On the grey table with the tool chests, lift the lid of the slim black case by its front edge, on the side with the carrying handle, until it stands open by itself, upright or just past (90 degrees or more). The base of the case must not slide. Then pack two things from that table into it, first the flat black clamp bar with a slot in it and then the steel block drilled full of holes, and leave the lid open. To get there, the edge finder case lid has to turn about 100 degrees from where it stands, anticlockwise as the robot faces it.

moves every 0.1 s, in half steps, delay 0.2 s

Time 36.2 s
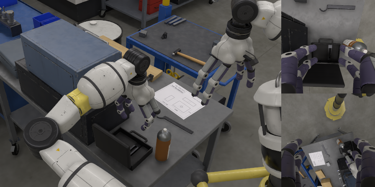C539 R593698507500600500414500449202t529383735i529616735m471616735r471384735e703647482 L512767538506599509579501439090t529558734i529442734m471442735r471558734e430712445

L532452593514496496500
L532462598514496496500
L531470600515494495500
L529484601516494497500
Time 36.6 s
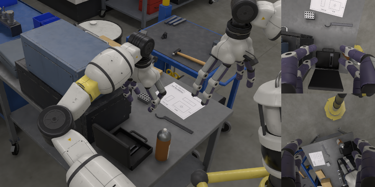C539 R593698507500600500414500449202t529383735i529616735m471616735r471384735e703647482 L519755556510598515581501442090t529558734i529442734m471442735r471558734e441706454

L528494604516494497500
L524506605516494497500
L520516607516496497500
L517530604516496497500e546512535
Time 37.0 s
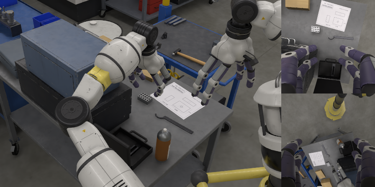C539 R593698507500600500414500449202t529383735i529616735m471616735r471384735e703647482 L525750578513597522584501445090t529558734i529442734m471442735r471558734e454705465

L514540603516494497500
L509552596514494498500
L505562592513496501500
L499570588
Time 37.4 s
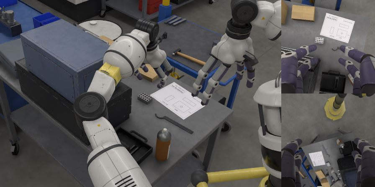C539 R593698507500600500414500449202t529383735i529616735m471616735r471384735e703647482 L529755600515595528585502448090t529558734i529442734m471442735r471558734e468708474

L497580582
L493586575507498501500
L489592566
L485590557
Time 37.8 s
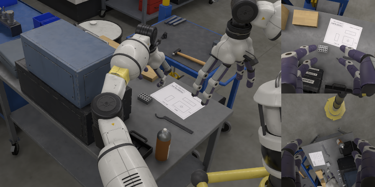C539 R593698507500600500414500449202t529383735i529616735m471616735r471384735e703647482 L530769618516594531586502448090t529558734i529442734m471442735r471558734e482715482

L485586546
L488568532
L491544519
L494522507
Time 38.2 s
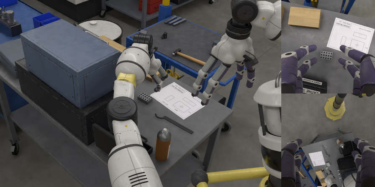C539 R593698507500600500414500449202t529383735i529616735m471616735r471384735e703647482 L528787630517594531586502448090t529558734i529442734m471442735r471558734e496725488

hold
hold
hold
L500520500
